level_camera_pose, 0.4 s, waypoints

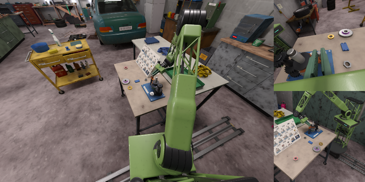R 160 633 759, -78 43 -46, -51 0 86, 10. Base. Camera 793, 0 76 65, 100 0 0
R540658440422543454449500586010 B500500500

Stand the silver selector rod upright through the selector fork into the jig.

R540658440422543454449500586022
